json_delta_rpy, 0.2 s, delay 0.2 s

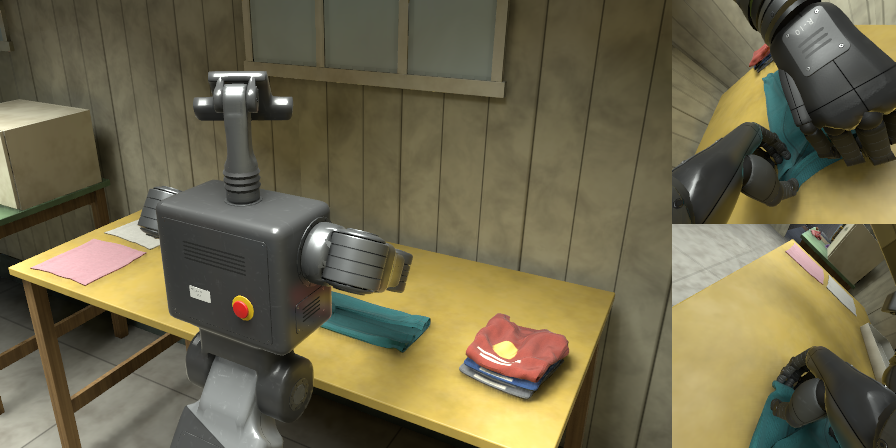R 372 236 18, 0 -8 -100, 9 99 -8, 22, tips 15 28 125, 21 65 125, 4 64 126, -13 65 122, -28 68 109. L 495 237 18, 0 -6 -100, -8 100 -6, 29, tips 15 -23 125, 21 -66 126, 4 -68 126, -12 -66 121, -28 -67 109. Base. Camera -831 -707 905, 78 49 -39, 52 -85 -2

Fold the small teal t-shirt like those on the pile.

{"right": {"position": {"x": -0.3, "y": -2.1, "z": 0.0}, "grip": 0.06, "thumb": {"thumb_x": -0.1, "thumb_y": 3.2, "thumb_z": 0.2}, "index": {"index_x": 0.0, "index_y": -3.8, "index_z": 0.1}, "middle": {"middle_x": 0.0, "middle_y": -2.7, "middle_z": 0.3}, "ring": {"ring_x": 0.0, "ring_y": -3.1, "ring_z": 0.0}, "little": {"little_x": -0.8, "little_y": -3.3, "little_z": 0.0}}, "left": {"position": {"x": -0.2, "y": -1.9, "z": 0.1}, "grip": 0.13, "thumb": {"thumb_x": 0.0, "thumb_y": -1.9, "thumb_z": 0.1}, "index": {"index_x": 0.0, "index_y": 4.2, "index_z": 0.2}, "middle": {"middle_x": 0.0, "middle_y": 2.2, "middle_z": -0.2}, "ring": {"ring_x": 0.0, "ring_y": 3.2, "ring_z": 0.0}, "little": {"little_x": -0.1, "little_y": 3.2, "little_z": 0.0}}}
